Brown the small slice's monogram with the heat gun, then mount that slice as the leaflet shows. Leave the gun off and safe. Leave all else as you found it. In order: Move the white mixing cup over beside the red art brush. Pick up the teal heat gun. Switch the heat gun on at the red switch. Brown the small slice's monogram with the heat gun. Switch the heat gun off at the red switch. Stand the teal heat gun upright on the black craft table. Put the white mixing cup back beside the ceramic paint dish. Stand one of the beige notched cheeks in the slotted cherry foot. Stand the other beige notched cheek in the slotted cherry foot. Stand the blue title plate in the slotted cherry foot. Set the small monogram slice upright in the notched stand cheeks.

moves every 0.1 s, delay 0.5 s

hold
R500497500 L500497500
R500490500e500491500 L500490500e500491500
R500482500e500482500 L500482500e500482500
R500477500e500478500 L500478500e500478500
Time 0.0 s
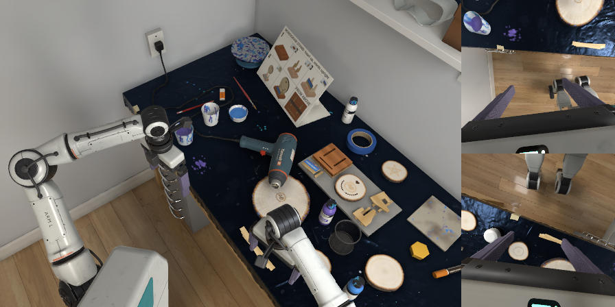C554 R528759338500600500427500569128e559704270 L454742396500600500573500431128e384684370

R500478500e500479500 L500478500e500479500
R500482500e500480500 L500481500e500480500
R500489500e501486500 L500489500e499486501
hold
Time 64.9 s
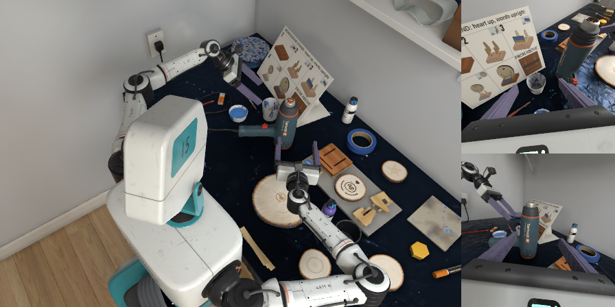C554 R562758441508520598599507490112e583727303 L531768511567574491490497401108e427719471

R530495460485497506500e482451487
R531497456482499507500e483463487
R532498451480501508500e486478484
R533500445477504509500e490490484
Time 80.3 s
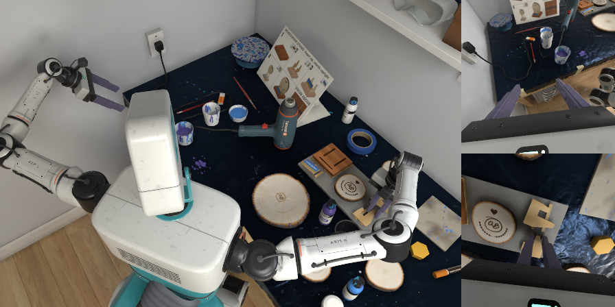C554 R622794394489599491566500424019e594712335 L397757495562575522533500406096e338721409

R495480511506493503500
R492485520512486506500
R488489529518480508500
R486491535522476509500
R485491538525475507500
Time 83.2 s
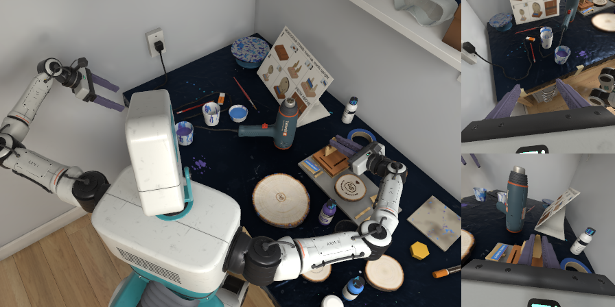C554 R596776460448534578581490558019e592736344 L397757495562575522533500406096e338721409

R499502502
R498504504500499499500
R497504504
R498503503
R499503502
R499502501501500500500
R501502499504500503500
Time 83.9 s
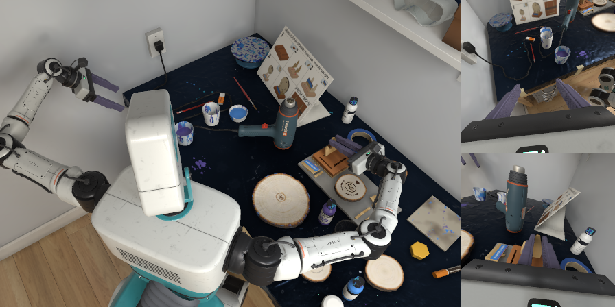C554 R595776460448534578580489558019e591736346 L397757495562575522533500406096e338721409

R503502496508500506500
R504502494511500508500
R504501494512500508500
R503500496508501505500
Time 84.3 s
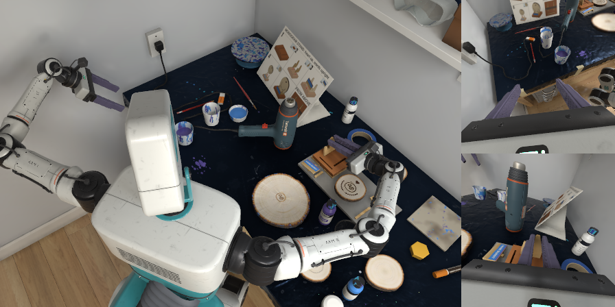C554 R594778461448534578580489559019e591737347 L397757495562575522533500406096e338721409

hold
R500499500500500500500
hold
R500501500
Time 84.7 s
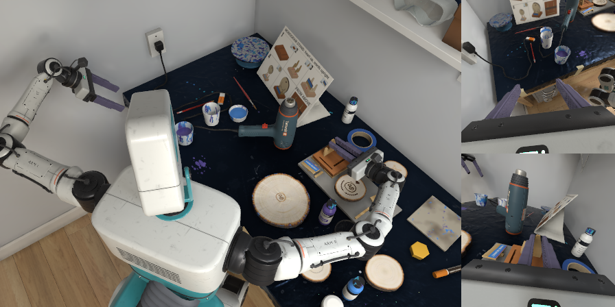C554 R596778459445517582581489557019e589744348 L397757495562575522533500406096e338721409

hold
R500502500
R500504500
R500505500
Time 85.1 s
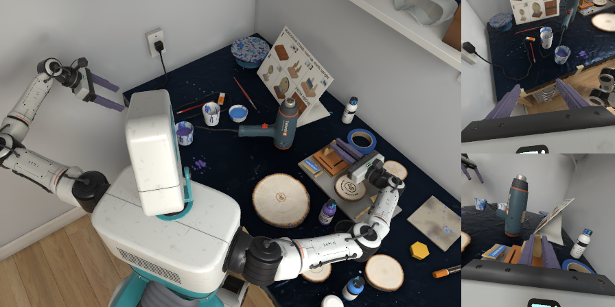C554 R596778459445514582582488556019e588745347 L397757495562575522533500406096e338721409

R500504500
hold
hold
hold
R500501500500500500515
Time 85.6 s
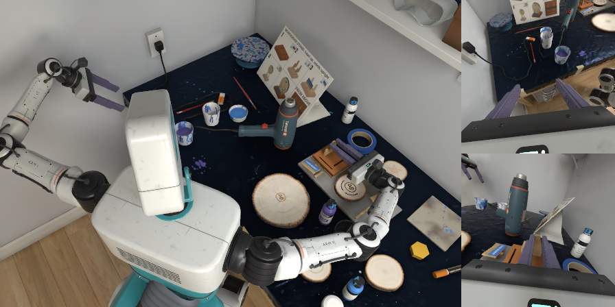C554 R596779459445514582582489556019e588746348 L397757495562575522533500406096e338721409

hold
hold
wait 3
R501499499
R505494493
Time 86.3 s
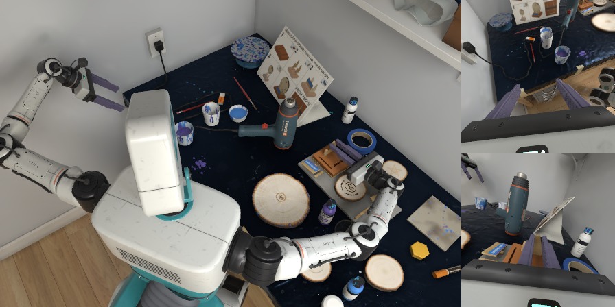C554 R596780459445514583582488556019e588746348 L397757495562575522533500406096e338721409

R510488486499500500500
R511480484496501502500
R510477484492502506500
R510484484485504511500e510478481
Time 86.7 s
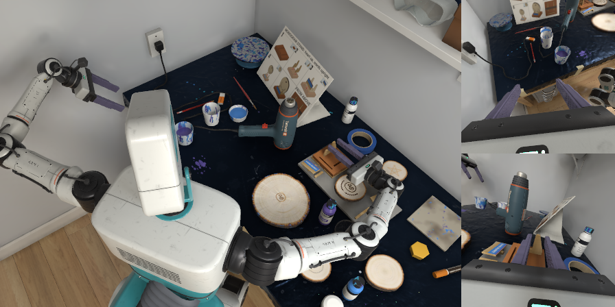C554 R596780459445514582582488556034e588747348 L397757495562575522533500406096e338721409

R511495483478506516500e508478485
R511501482473508519500
R512503481471510520500
R512503481471512519500
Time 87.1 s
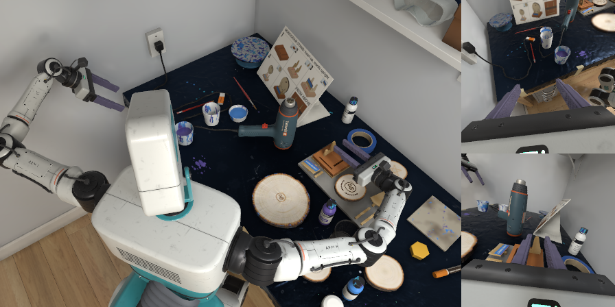C554 R601773452446517582583495555034e592741340 L397757495562575522533500406096e338721409

R511503481471513519500
R512503481472515519500
R512504481472517518500
R512503480472519517500
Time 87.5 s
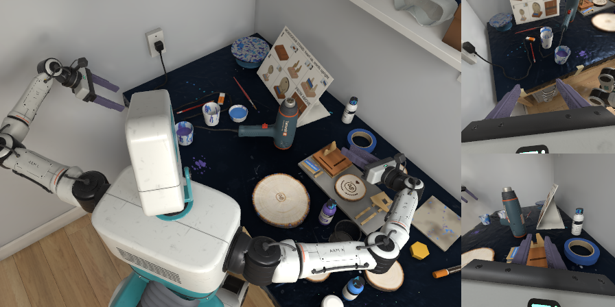C554 R605772444449533579584537539034e594732334 L397757495562575522533500406096e338721409

R512503480473520516500
R513503480474521515500
R512503480474523515500
R512502480475524514500e499485498
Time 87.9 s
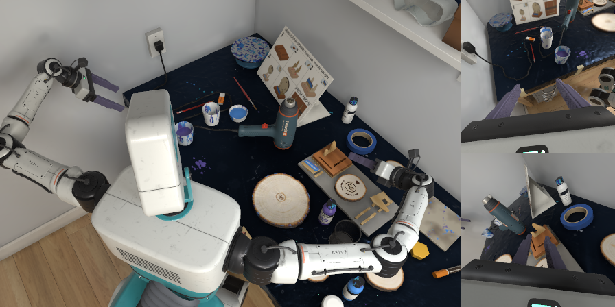C554 R611774436454552572573568498034e595726330 L397757495562575522533500406096e338721409

R512502480476525513500
R513502480477527511500
R513503479477528510500
R513502479478529509500
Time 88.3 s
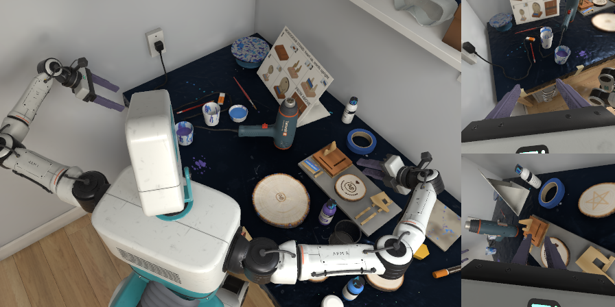C554 R616775427461569562547572449034e595720327 L397757495562575522533500406096e338721409

R512502480479530508500
R512502479480530507500
R513501479481531506500
R513501479481532504500
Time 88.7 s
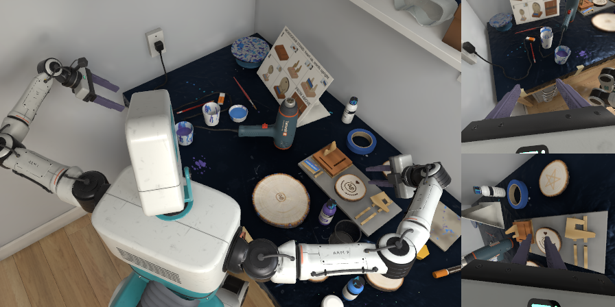C554 R621776418470582549507553416034e595715326 L397757495562575522533500406096e338721409

R513501479482533502500
R512501480484532501500
R512502481486531500500
R509507485489525500500
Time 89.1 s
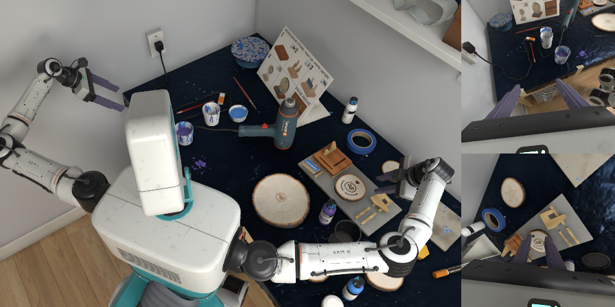C554 R627776408479592534461525411034e595712326 L397757495562575522533500406096e338721409

R506511490492517500500
R503514494495509500500
R501514498
R500509500
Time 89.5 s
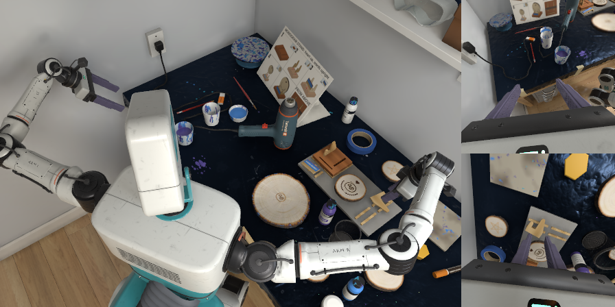C554 R632777400489597520427506432034e594710326 L397757495562575522533500406096e338721409

hold
hold
hold
hold
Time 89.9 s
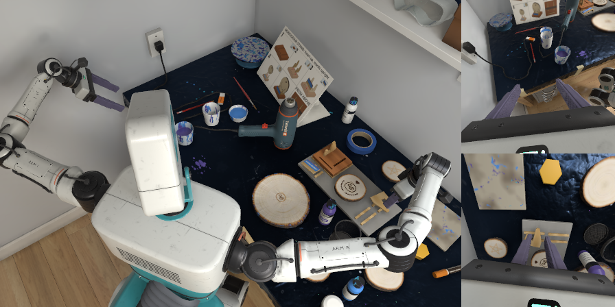C554 R634783396493599512413500450034e594710328 L397757495562575522533500406096e338721409

R500509500
R500518501
R500520501
R499517502
R499515501
R500513500
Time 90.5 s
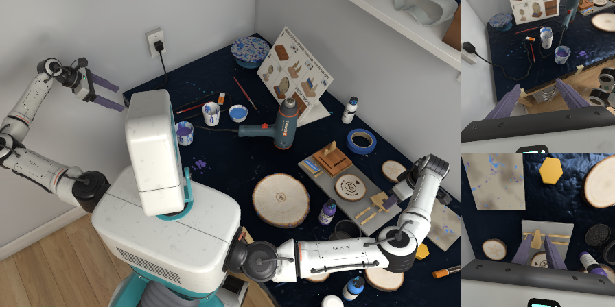C554 R634783397493599512413500450034e595711328 L397757495562575522533500406096e338721409

R500507500
hold
hold
hold
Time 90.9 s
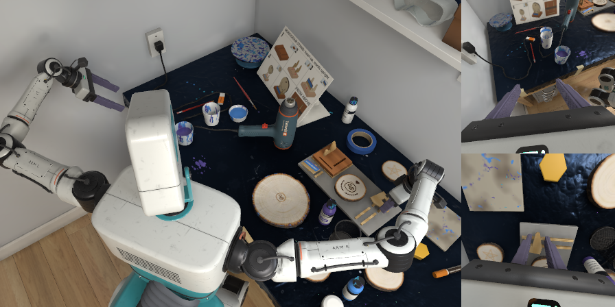C554 R634792397493599512413500450034e595713329 L397757495562575522533500406096e338721409

R501500500500500500466
hold
hold
hold
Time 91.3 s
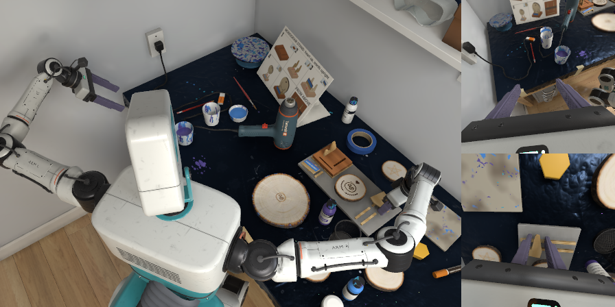C554 R634794397493599512413500450034e595714329 L397757495562575522533500406096e338721409

hold
hold
R500498500
R499489501
R499480502501497500500
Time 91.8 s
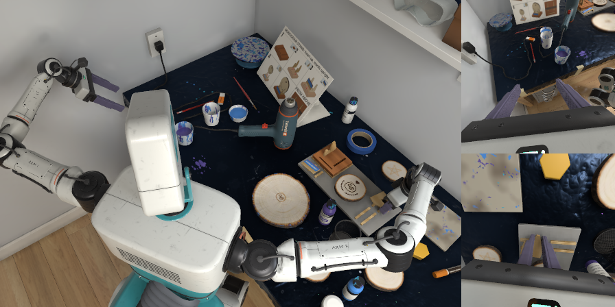C554 R634794397493599512413500450019e595714330 L397757495562575522533500406096e338721409

R496480506505488500500
R493485511508478500500
R491491515511471500500
R490494517514467499500
R490495518516466498500
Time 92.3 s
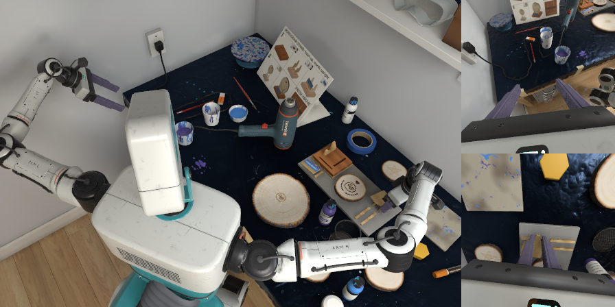C554 R634790398493599513414500448019e595712329 L397757495562575522533500406096e338721409

R490495518516466497500
R490494518517466495500
R489494518518466493500
R489494517519467492500
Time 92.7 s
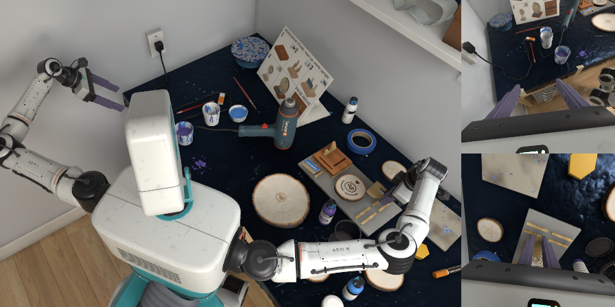C554 R630785404486596524442512419019e595713327 L397757495562575522533500406096e338721409

R489494518520469492500e500503499
R490493518521470491500
R490493518521470489500
R490494517522471488500
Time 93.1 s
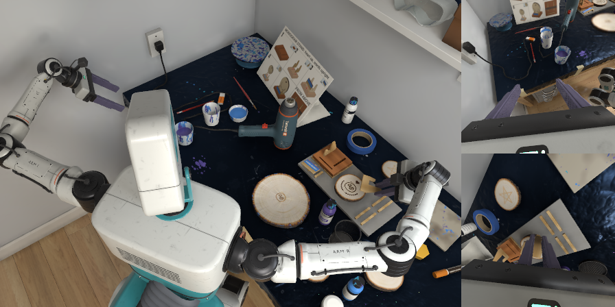C554 R626783412477590538490537407019e595716327 L397757495562575522533500406096e338721409

R489493517523472487500
R490493517524473486500
R490493517524474485500
R490493517524475484500
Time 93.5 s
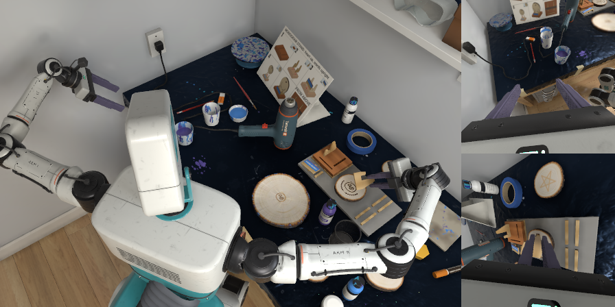C554 R621780419468580551537560429019e595718327 L397757495562575522533500406096e338721409

R490493517525477483500
R490493517526478482500
R490492517527479482500
R490492517527481481500
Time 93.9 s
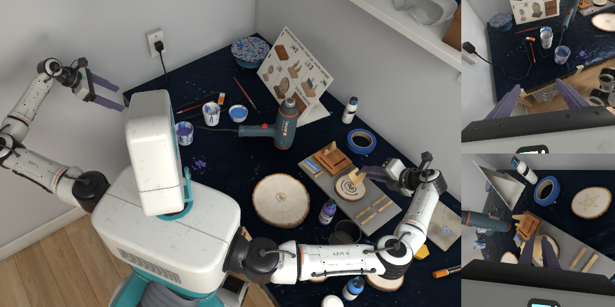C554 R617777427460567562571565475019e595722328 L397757495562575522533500406096e338721409

R490493516527482480500
R490494515526484481500
R491495515523487483500e498508508
R492499513517491488500
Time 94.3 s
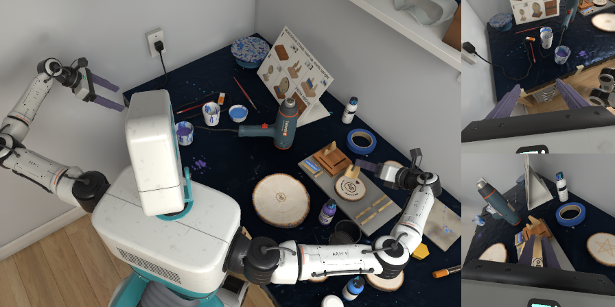C554 R613774434455555570586547518019e595726329 L397757495562575522533500406096e338721409

R493502511511495492500
R493507509506497496500
R493509509503499498500
R494510509
